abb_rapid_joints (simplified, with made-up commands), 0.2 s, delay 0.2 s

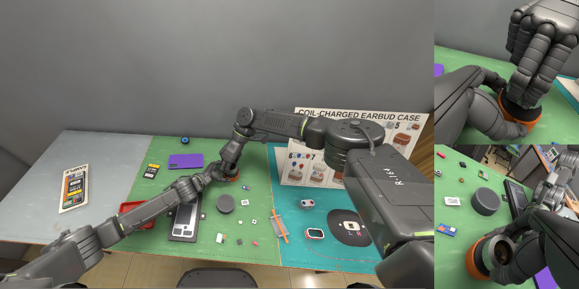R joints 76 18 -104 61 125 -74 -105, 494 -54 863, 0 0 -100, -73 68 0, 46, tips 10 9 104, 20 67 105, 6 68 105, -8 36 47, -18 35 43. L joints 22 26 -61 90 0 -16 106, 491 -40 822, 9 -86 -50, -100 -10 -1, 56, tips 14 -6 104, 20 -75 106, 6 -73 105, -9 -36 47, -18 -35 42. Torso joints 773. Base. Camera 131 0 1438, 64 0 -77, 0 -100 0
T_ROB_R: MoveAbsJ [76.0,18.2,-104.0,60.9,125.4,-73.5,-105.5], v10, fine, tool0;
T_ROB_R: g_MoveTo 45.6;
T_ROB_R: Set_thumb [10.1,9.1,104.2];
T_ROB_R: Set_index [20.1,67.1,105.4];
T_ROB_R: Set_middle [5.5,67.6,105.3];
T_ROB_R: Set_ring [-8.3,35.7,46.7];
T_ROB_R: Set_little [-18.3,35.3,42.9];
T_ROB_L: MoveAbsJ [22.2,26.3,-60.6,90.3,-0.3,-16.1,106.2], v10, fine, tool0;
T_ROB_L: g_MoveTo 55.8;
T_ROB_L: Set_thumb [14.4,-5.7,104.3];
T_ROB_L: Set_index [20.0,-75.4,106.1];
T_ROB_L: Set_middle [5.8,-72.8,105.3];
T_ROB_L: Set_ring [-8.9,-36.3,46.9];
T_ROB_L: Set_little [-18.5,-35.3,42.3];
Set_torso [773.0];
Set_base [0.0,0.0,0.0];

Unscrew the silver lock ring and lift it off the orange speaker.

T_ROB_R: MoveAbsJ [77.2,19.5,-103.6,63.4,125.2,-73.9,-104.0], v50, fine, tool0;
T_ROB_R: g_MoveTo 31.0;
T_ROB_R: Set_thumb [11.1,24.4,102.2];
T_ROB_R: Set_index [18.9,58.4,104.5];
T_ROB_R: Set_middle [5.3,58.5,103.3];
T_ROB_R: Set_ring [-8.4,35.8,46.3];
T_ROB_R: Set_little [-18.1,35.4,43.0];
T_ROB_L: MoveAbsJ [22.2,26.3,-60.7,90.3,-0.2,-16.1,106.2], v10, fine, tool0;
T_ROB_L: g_MoveTo 58.0;
T_ROB_L: Set_thumb [14.2,-4.6,104.3];
T_ROB_L: Set_index [20.0,-76.5,106.1];
T_ROB_L: Set_middle [5.9,-73.9,105.4];
T_ROB_L: Set_ring [-8.6,-36.1,46.8];
T_ROB_L: Set_little [-18.2,-35.3,42.2];
Set_base [0.0,0.1,0.0];
